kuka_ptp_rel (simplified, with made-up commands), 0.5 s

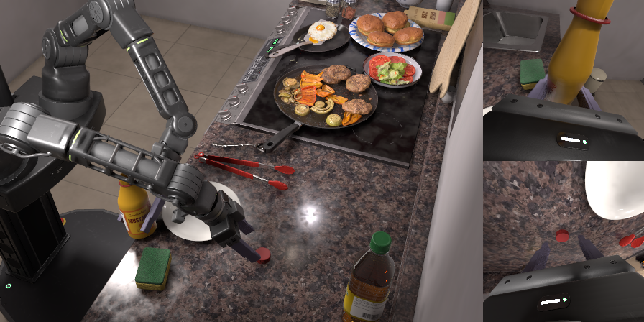R joints 3 53 5 55 -8 46 -33, 774 -163 62, 43 28 -86, -53 85 1, 69. L joints -30 51 -14 94 72 54 47, 496 -206 62, -10 -87 -49, -99 15 -8, 59. Torso joints 572. Camera 1041 -872 1065, -27 66 -70, 93 37 -1

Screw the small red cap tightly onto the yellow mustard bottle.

R: PTP_REL {A1 -0.32, A2 6.80, A3 -0.33, A4 -6.21, A5 -0.32, A6 -1.05, A7 -0.08}
R: GRIP(47.7)
L: PTP_REL {A1 -0.02, A2 -0.06, A3 0.01, A4 0.10, A5 0.02, A6 -0.04, A7 -0.05}
L: GRIP(53.8)
